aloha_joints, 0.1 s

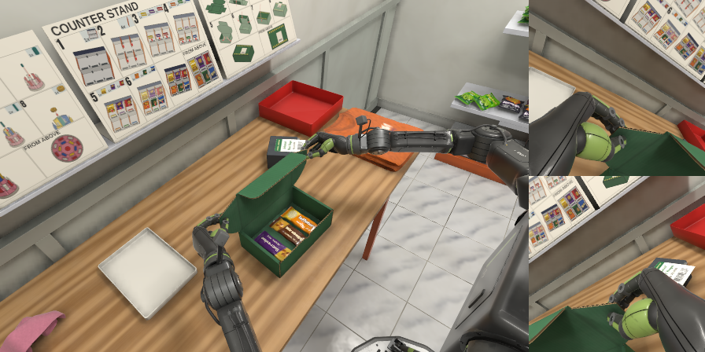R joints 62 55 -68 97 43 -19 110, 627 -163 186, 35 87 -35, 93 -38 0, 0, tips 15 39 124, 24 51 124, 6 53 125, -10 40 59, -21 39 54. L joints 33 34 -18 97 53 -44 69, 626 176 187, 37 -86 -35, -92 -39 1, 0, tips 15 -40 124, 24 -52 125, 7 -55 125, -9 -40 59, -21 -39 53. Torso joints 378. Base. Camera 182 427 816, 53 -49 -70, -72 -69 -6
[0.572, 0.600, -0.316, 1.700, 0.928, -0.762, 1.210, 0.00, 0.015, -0.040, 0.124, 0.024, -0.052, 0.125, 0.007, -0.055, 0.125, -0.009, -0.040, 0.059, -0.021, -0.039, 0.053, 1.076, 0.956, -1.194, 1.692, 0.745, -0.328, 1.920, 0.00, 0.015, 0.039, 0.124, 0.024, 0.051, 0.124, 0.006, 0.053, 0.125, -0.010, 0.040, 0.059, -0.021, 0.039, 0.054, 0.378, 0.000, 0.000, 0.000]

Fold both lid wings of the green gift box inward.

[0.528, 0.558, -0.285, 1.769, 0.736, -0.800, 1.354, 0.01, 0.019, -0.064, 0.114, 0.021, -0.041, 0.120, 0.006, -0.043, 0.120, -0.010, -0.041, 0.057, -0.021, -0.040, 0.052, 0.962, 0.926, -1.051, 1.761, 0.560, -0.471, 2.049, 0.00, 0.018, 0.062, 0.114, 0.020, 0.042, 0.120, 0.005, 0.040, 0.118, -0.010, 0.041, 0.057, -0.021, 0.040, 0.053, 0.378, 0.000, 0.000, 0.000]
